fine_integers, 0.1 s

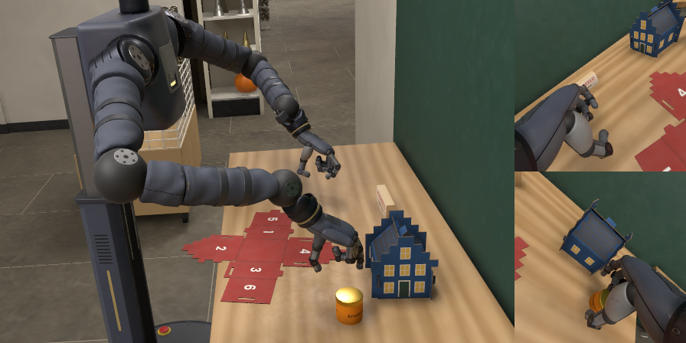R 519 -366 892, 0 0 -100, 99 13 0, 47, tips 15 6 122, 15 93 125, 6 43 74, -10 40 66, -21 39 59. L 478 55 898, -8 -30 -95, -97 24 0, 27, tips 16 -18 106, 16 -76 107, 6 -44 74, -10 -40 66, -21 -39 60. Base. Camera 497 -1395 1555, -12 91 -39, 99 10 -7
51885,-36647,89162,-20721,-23606,-4,4704,1533,611,12222,1462,9291,12506,605,4338,7426,-1012,4026,6622,-2143,3920,5949,47784,5462,89820,17777,-22649,2763,2686,1607,-1777,10634,1644,-7565,10747,608,-4361,7428,-974,-4042,6623,-2143,-3917,5993,0,0,0

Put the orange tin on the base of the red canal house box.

52682,-38672,89245,-20612,-23710,-30,5355,1562,-35,12412,1482,9315,12578,602,4391,7474,-1032,3993,6637,-2087,3924,6011,47785,5465,89818,17777,-22647,2758,2707,1602,-1735,10642,1602,-7584,10744,609,-4362,7439,-976,-4044,6629,-2099,-3906,5932,2,0,-1
